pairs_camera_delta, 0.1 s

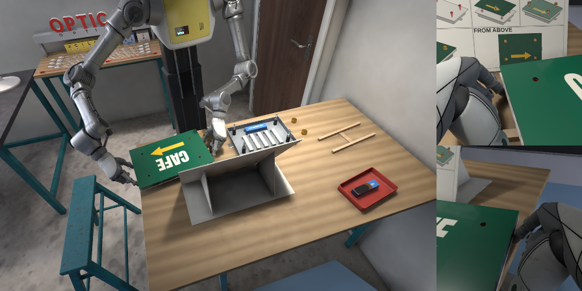R -351 122 1002, 55 39 74, 39 66 -64, 59, tips 10 -1 133, 15 102 135, 7 47 81, -11 43 72. L -50 16 1092, -48 76 43, -45 -64 62, 61, tips 10 0 133, 14 -108 135, 7 -47 78, -11 -44 70. Base. Camera 819, -4 -70 -71

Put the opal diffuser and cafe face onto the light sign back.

R: position x=+3 y=-18 z=-16 rotation rx=+0.2 ry=+0.4 rz=+0.0 grip=-2 thumb thumb_x=+0 thumb_y=+1 thumb_z=+0 index index_x=+3 index_y=-1 index_z=+1 middle middle_x=+0 middle_y=+0 middle_z=+0 ring ring_x=-1 ring_y=+0 ring_z=+0 | L: position x=-5 y=-17 z=-19 rotation rx=-0.1 ry=-0.4 rz=+0.1 grip=-2 thumb thumb_x=+0 thumb_y=-1 thumb_z=+0 index index_x=+2 index_y=+0 index_z=+0 middle middle_x=+0 middle_y=+0 middle_z=+0 ring ring_x=+0 ring_y=+0 ring_z=+0 | base forward=+0 left=+0 turn_left=+0.0
